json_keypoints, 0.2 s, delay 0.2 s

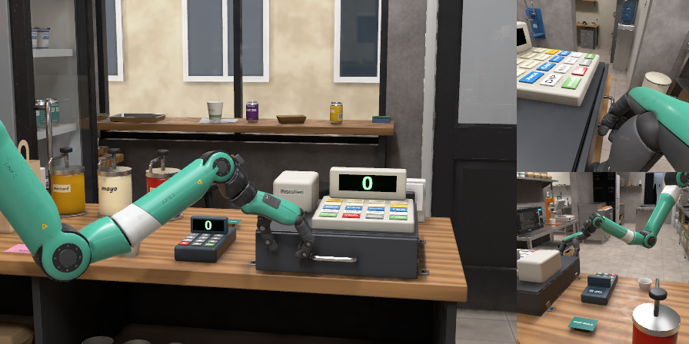R 641 445 56, 6 44 -90, 99 -14 0, 45, tips 22 25 153, 30 91 155, 6 91 154. Camera 899 -1209 519, -19 97 -17, 98 19 0
{"arm": {"points": [633.8, 393.0, 164.1, 609.0, 449.9, 56.4, 673.6, 441.1, 56.6], "thumb": [22.4, 25.0, 153.2], "index": [30.0, 90.5, 154.7], "middle": [5.7, 90.7, 154.2]}}

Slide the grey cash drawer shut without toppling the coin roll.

{"arm": {"points": [633.8, 402.0, 164.1, 609.1, 459.3, 56.5, 674.0, 450.3, 56.8], "thumb": [23.7, 24.6, 153.7], "index": [30.1, 90.4, 154.7]}}
